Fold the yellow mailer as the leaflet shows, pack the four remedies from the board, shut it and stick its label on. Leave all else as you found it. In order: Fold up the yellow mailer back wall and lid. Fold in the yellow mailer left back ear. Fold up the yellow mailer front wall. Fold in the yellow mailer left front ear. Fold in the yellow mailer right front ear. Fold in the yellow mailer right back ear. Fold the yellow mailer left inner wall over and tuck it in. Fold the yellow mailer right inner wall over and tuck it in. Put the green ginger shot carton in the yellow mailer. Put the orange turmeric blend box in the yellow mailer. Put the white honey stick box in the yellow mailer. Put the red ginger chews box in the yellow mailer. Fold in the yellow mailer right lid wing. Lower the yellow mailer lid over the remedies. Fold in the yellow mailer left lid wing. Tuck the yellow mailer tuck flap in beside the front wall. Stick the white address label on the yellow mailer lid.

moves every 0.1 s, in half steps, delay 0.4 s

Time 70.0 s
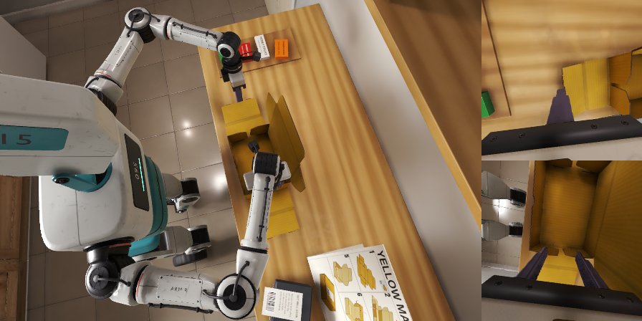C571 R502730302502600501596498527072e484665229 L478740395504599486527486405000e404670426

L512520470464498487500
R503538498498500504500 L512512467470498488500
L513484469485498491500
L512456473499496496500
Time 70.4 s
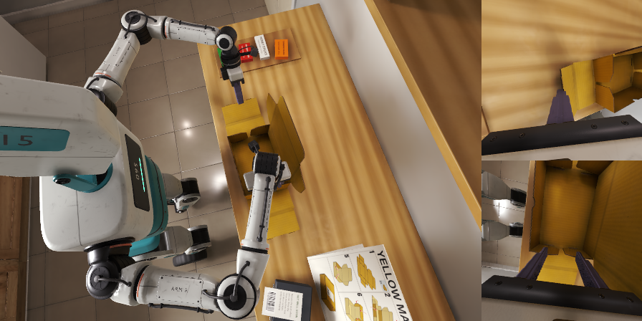C571 R502730302502600501596498527072e484665229 L480742389512590457524456414000e399674428

L512442467507496499500
L515444458513498500500
L519452447514500502500
L519462441512500503500e533470489
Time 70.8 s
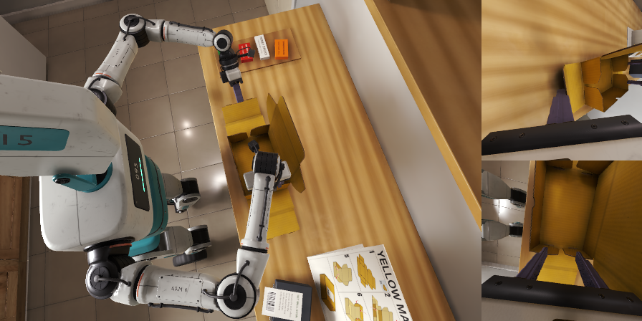C571 R502730303502600501596498528072e484665229 L482740383520580444521440423000e395678429

Re501508502 L515482458
L508502481503500500500
hold
hold
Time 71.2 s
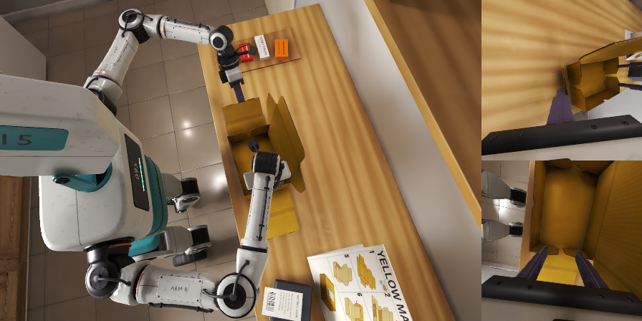C571 R502730303502600501596498528072e484665229 L483729377521585451523447418000e398673428

L501522502485502497540
L501532507469502494540
L502538506465500492540
L505538493471500492540
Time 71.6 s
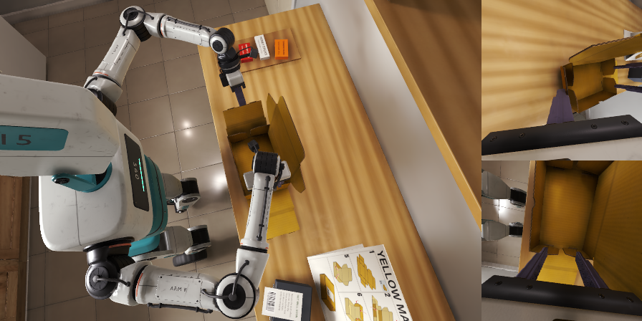C571 R502730303502600501596498528072e484664229 L485725372521586454524450417000e401670427

L512532470485500497540
L517524451498500501536
L519512444514500504500
L518502439526502507500
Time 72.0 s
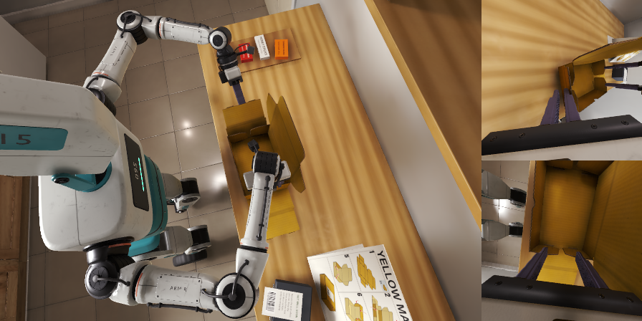C571 R502730303502600501596498528072e484664229 L484728374525573437519432429023e395675429

R502538496 L519504437533500509500
R502538493 L519498449536498510500
L518498452536500510500
L516504456537500511500e578452456
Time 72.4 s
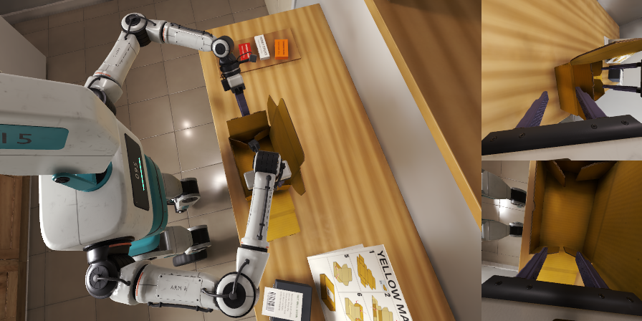C571 R503730303501600500596499528073e484664229 L487730367525572436520431430070e397677428

L512508470539500510500
L510512484539500510500
L507516492537500511500
L506514498534500511500
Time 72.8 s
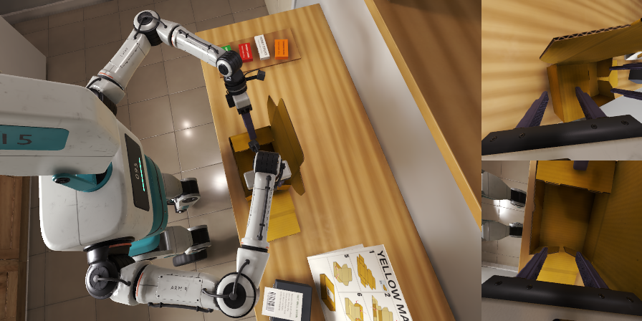C571 R502730303501600501596498528072e484664229 L490730354519589459524455414070e412670422

L504510499521500507500
hold
hold
hold
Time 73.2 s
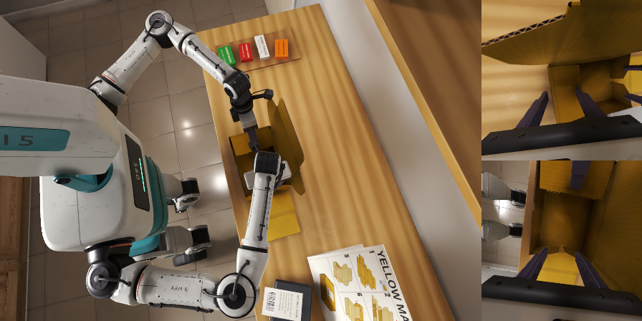C571 R503730303501600501596498528072e484664229 L491732350511598486526483405070e426661412

hold
hold
hold
L503522508504500502480
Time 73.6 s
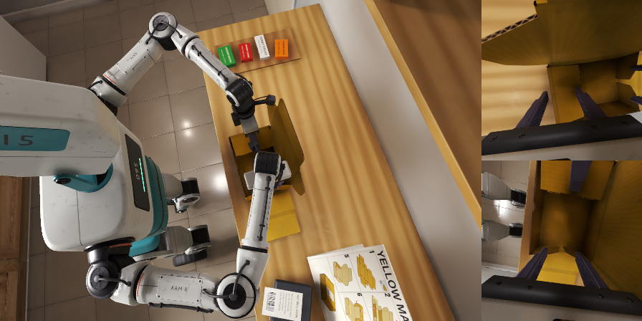C571 R503730303501600502596498528072e484664229 L491732350510599491527489404070e430660408

L500538513510500503500
L500542516511498504500
L501540514511500504500
L501542517511500504500
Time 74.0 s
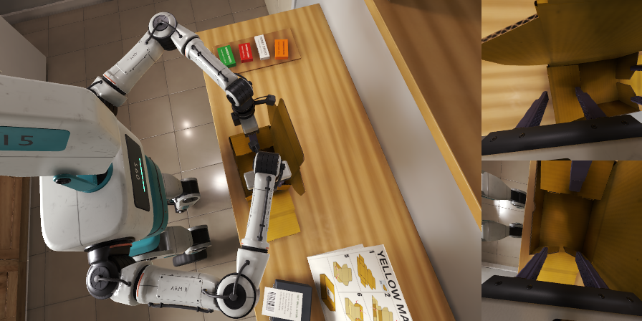C571 R503730303501600502596498528072e484664229 L491733350510599491527489404070e430660408

L500540516508500504500
L500528510
hold
hold
